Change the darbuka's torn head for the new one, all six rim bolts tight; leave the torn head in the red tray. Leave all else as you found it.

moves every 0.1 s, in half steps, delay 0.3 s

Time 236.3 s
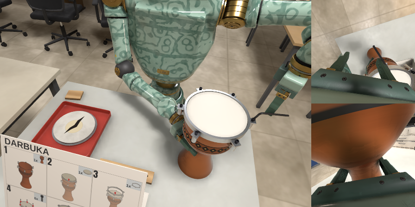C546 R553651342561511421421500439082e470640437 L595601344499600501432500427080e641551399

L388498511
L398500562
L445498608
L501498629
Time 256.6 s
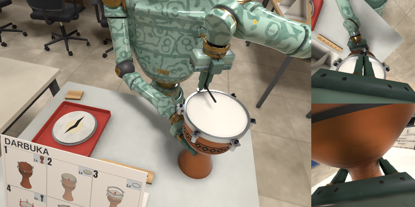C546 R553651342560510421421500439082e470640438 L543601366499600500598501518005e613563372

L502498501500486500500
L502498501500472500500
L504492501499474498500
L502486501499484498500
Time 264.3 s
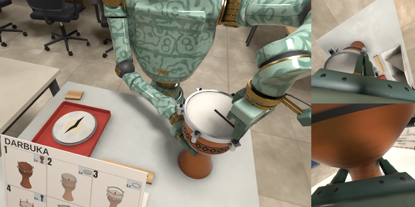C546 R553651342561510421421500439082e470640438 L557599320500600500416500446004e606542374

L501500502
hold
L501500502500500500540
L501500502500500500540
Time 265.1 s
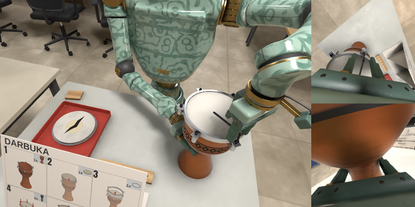C546 R553651342561510421421500439082e470640437 L557600321500600500413500450044e606543374

L496500507
L484502538500498500500
L475504568500496500500
L489502574500494500500
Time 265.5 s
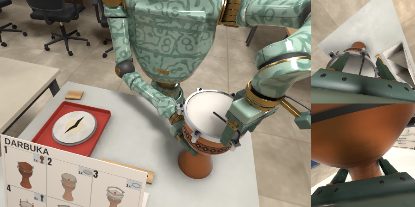C546 R553651342561510421421500439082e470640437 L557600321500600500413500450080e606543374

L513502563502494501500
L529500548502494501500
L534498536502494499500
L538498530500494500500
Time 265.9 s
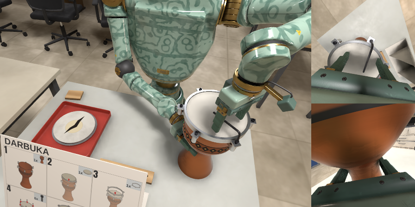C546 R553651342561510421421500439082e470640437 L555601334500600499415500447080e613540378

L549500525500494500500
L569500508502494499500
L583498485502494499500
L581500449500494500500
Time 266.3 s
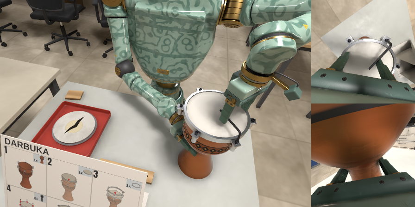C546 R553651342561510421421500439082e470640437 L562601340500600499417499444080e619540382

L564500414500494500500
L518500392499494498500
L470500392499494498500e408496438
L430500419499494498500e397492441
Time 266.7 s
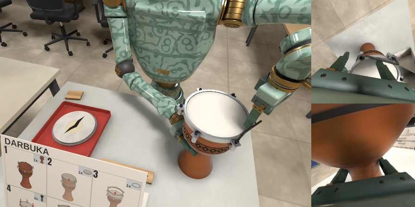C546 R553651342561510421421500439082e470640437 L578601333499600500419499441080e628544387

L409498454498494499500
L394498503
L394498544496496501500
L427498591498494501500
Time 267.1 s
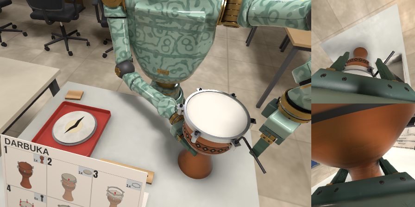C546 R553651342561510421421500439082e470640438 L571601314500600502422501437080e612544376

L472498621500494500500
L532498620500494500500
L580498593501494502500
L609500536
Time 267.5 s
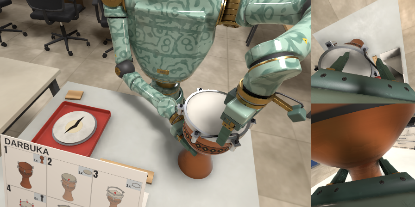C546 R553651342561510421421500439082e470640438 L554601326500600500425500434080e605540374

L616500482e569538536
L587500428e518534499
L549500398
L495500393
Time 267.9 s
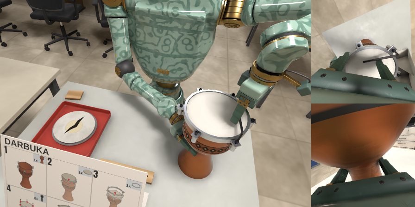C546 R553651342561510421421500439082e470640437 L570601340499600499427499432080e624540386

L453500407
L416500437
L398500474
L396498523
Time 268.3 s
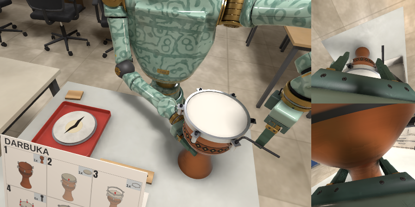C546 R553651342561511421421500439082e470640437 L576601320499600501427500432080e621545381

L412498568
L457498609
L511498626500500500500
L565498604
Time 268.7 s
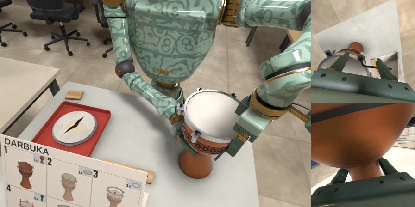C546 R553651342561510421421500439082e470640438 L557601318500600500427500432080e604544373

L600500562
L613500502
L604500450
L566500407
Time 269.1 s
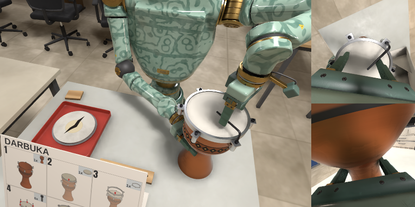C546 R553651342561510421421500439082e470640437 L562601340500600499427499432080e617540381

L520500387
L471500398
L435500423
L407500463
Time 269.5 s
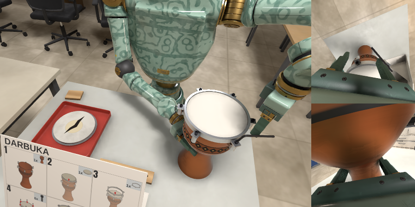C546 R553651342561511421421500439082e470640437 L579601328499600500427500432080e626544385

L394500501
L404500550e470476497
L431498592e511468517
L487496617e558468539
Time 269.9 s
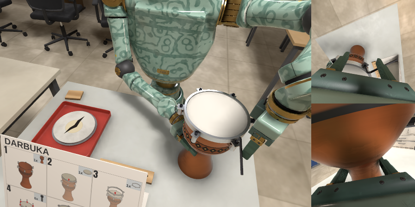C546 R553651342561510421421500439082e470640438 L564602315500600501427501432080e608545374

L543498616
L591498581
L616500532
L610500469
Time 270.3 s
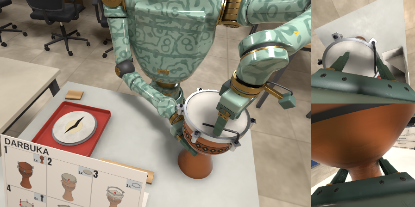C546 R553651342561510421421500439082e470640437 L555601334501600499427500432080e609539377

L586502424
L537500395
L489500386
L447500407
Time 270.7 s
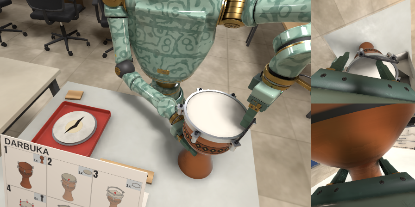C546 R553651342561511421421500439082e470640437 L576601336499600499427499432080e627542387

L422500442
L404498487
L397498525
L420500560
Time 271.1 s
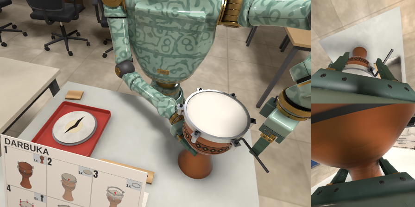C546 R553651342561510421421500439082e470640438 L571602316500600501427501432080e614544377

L453498579
L492496578
L514496567
L526496544
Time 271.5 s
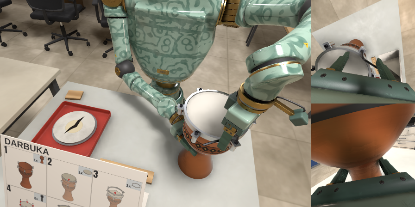C546 R553651342561510421421500439082e470640437 L553602325501600500427500432080e605540374

L526494525
L519492507
L511492495
L500494479
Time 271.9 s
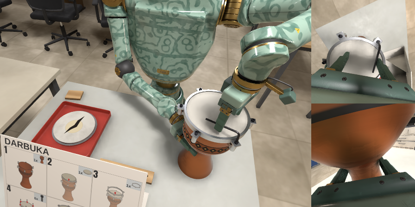C546 R553651342561510421421500439082e470640437 L556601334500600499427500432080e612539378

L493498464499500498500
L493506442488500489500
L500508429480500481500
L502506449483500484500
